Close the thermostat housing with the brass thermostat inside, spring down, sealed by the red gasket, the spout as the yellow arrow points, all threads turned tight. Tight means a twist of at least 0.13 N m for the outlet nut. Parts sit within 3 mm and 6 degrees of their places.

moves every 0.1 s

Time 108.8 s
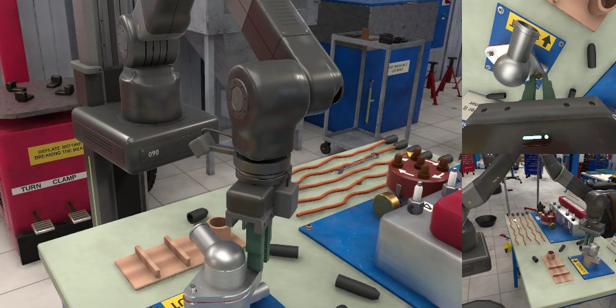C523 R509595380500600501545499589012e492477448

hold
hold
hold
R500498501499498500500
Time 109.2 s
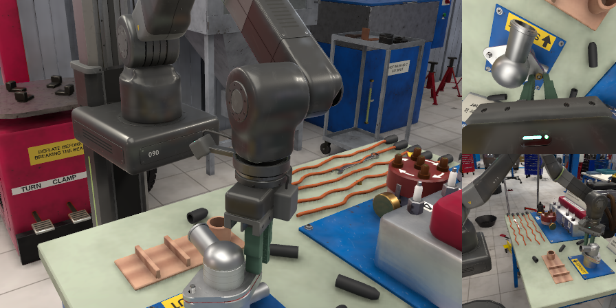C523 R509596380500600500545500589017e492477448

R500498501499492500500
R500498502500485500500
R500499502500482500500
R500499502500482500500
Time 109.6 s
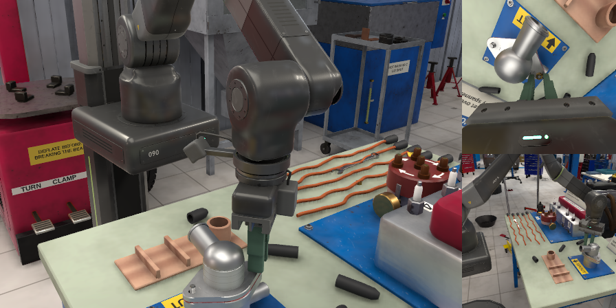C523 R509596380500600500525500597017e492476449

R500499502500482500500
R500499502500480500500
R500499503500467500500
R500499504500452500500
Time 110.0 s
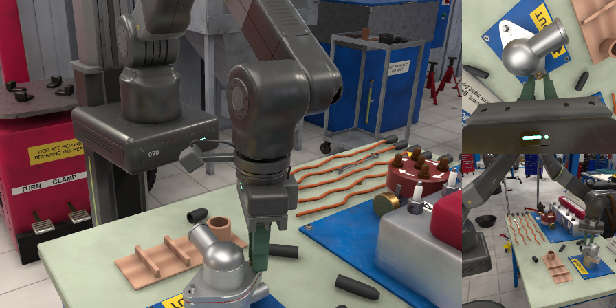C523 R509596381500600500481500598017e492476449

R499499504500446500500
R498499504500445500500
R498499503500445500500
R497499502500445500500
